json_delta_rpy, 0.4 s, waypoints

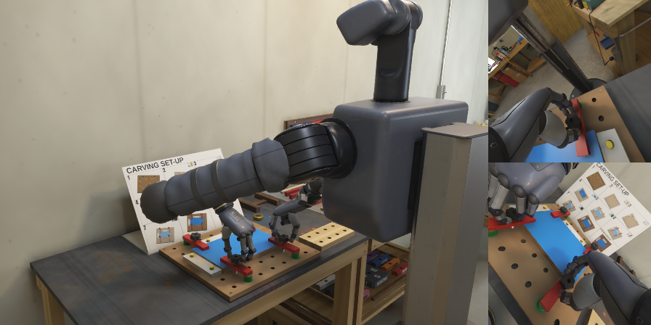R 413 -27 53, 0 0 -100, 89 45 0, 32, tips 17 23 124, 24 70 126, 5 70 125, -10 42 56, -22 42 51. L 389 171 53, 0 1 -100, 94 33 0, 31, tips 15 -23 125, 24 -68 125, 6 -70 125, -10 -43 56, -22 -42 51. Base. Camera -507 762 628, 79 -55 -26, -57 -82 0

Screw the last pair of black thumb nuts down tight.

{"right": {"position": {"x": 0.0, "y": 0.8, "z": 0.3}, "rotation": {"roll": -0.2, "pitch": -0.1, "yaw": 46.4}, "grip": 0.35, "thumb": {"thumb_x": 0.2, "thumb_y": -1.4, "thumb_z": 0.0}, "index": {"index_x": -0.1, "index_y": -0.1, "index_z": -0.1}, "middle": {"middle_x": 0.1, "middle_y": 0.5, "middle_z": -0.2}, "ring": {"ring_x": -0.5, "ring_y": 0.7, "ring_z": -0.3}, "little": {"little_x": 0.4, "little_y": 0.0, "little_z": -0.1}}, "left": {"position": {"x": -0.5, "y": 0.8, "z": -0.1}, "rotation": {"roll": -0.6, "pitch": 0.0, "yaw": 46.4}, "grip": 0.36, "thumb": {"thumb_x": 1.0, "thumb_y": 1.4, "thumb_z": 0.0}, "index": {"index_x": 0.1, "index_y": -2.2, "index_z": 0.0}, "middle": {"middle_x": 0.0, "middle_y": -1.2, "middle_z": 0.0}, "ring": {"ring_x": -0.1, "ring_y": 0.8, "ring_z": 1.9}, "little": {"little_x": 0.2, "little_y": 0.5, "little_z": 1.5}}, "base": {"forward": 0.1, "left": 0.0, "turn_left": 0.0}}
